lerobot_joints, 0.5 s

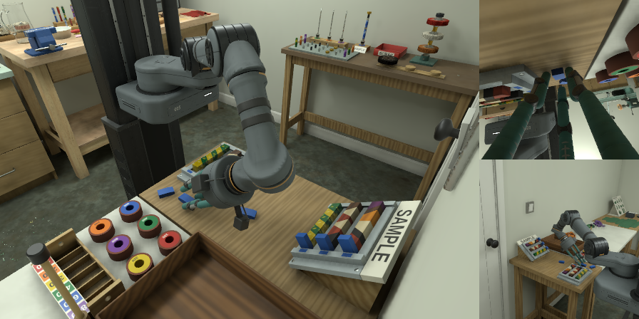R joints -18 49 64 71 -58 107 94, 388 -196 24, -74 -3 -67, 36 -86 -36, 33. Torso joints 732. Base. Camera 829 -522 531, -52 61 -59, 76 64 -1
{"j1.pos": -18.0, "j2.pos": 48.6, "j3.pos": 64.4, "j4.pos": 70.7, "j5.pos": -57.8, "j6.pos": 106.9, "j7.pos": 94.2, "grip.pos": 26, "t1.pos": 732.3, "forward.pos": 0.0, "left.pos": 0.0, "turn_left.pos": 0.0}

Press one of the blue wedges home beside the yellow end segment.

{"j1.pos": -18.0, "j2.pos": 48.5, "j3.pos": 64.5, "j4.pos": 70.6, "j5.pos": -57.8, "j6.pos": 107.0, "j7.pos": 94.2, "grip.pos": 0, "t1.pos": 732.3, "forward.pos": 0.0, "left.pos": -0.1, "turn_left.pos": 0.0}
